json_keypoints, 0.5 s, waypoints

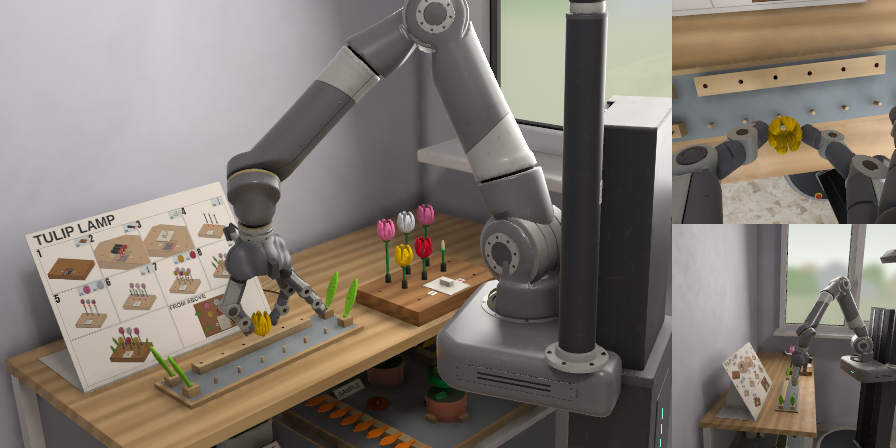R 520 96 897, 13 -13 -98, -50 -87 5, 29, tips 0 -27 176, 30 110 168, 0 26 178, -30 109 170. Base. Camera -343 1381 1608, 45 -83 -33, -89 -46 -6
{"arm": {"points": [504.2, 112.4, 1015.4, 532.0, 117.7, 896.2, 507.6, 75.0, 898.8], "thumb": [0.0, -26.7, 175.5], "index": [30.3, 110.0, 168.1], "middle": [0.0, 25.9, 177.7], "ring": [-30.3, 108.5, 169.7]}, "base": [0.0, 0.0, 0.000]}

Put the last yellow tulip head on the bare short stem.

{"arm": {"points": [458.0, 3.7, 1057.1, 480.7, 6.4, 938.0, 470.3, -26.6, 940.4], "thumb": [0.0, -19.3, 173.0], "index": [30.3, 97.2, 174.9], "middle": [0.0, 13.8, 174.6], "ring": [-30.3, 100.5, 174.0]}, "base": [-0.1, 0.0, 0.001]}
